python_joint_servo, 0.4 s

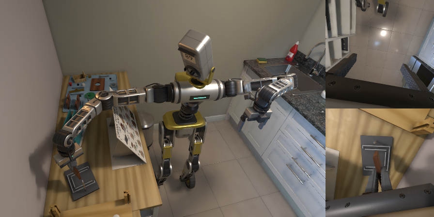R joints 115 86 -115 56 -89 91 -67, 325 -683 156, 0 0 -100, 59 -81 0, 8. L joints 133 45 -102 108 -56 98 -117, 364 174 344, 0 0 -100, 0 100 0, 110. Torso joints 477. Base. Camera 944 -458 1047, -72 22 -66, 22 97 8
right.servo_j([2.012, 1.505, -2.007, 0.971, -1.548, 1.591, -1.171])
right.gripper.move(0.008)
left.servo_j([2.320, 0.782, -1.789, 1.888, -0.976, 1.714, -2.050])
left.gripper.move(0.110)
torso.move(0.477)
base.move(0.000, 0.000, 0.000)

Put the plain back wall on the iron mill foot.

right.servo_j([1.762, 1.388, -2.074, 0.689, -1.301, 1.393, -1.101])
right.gripper.move(0.000)
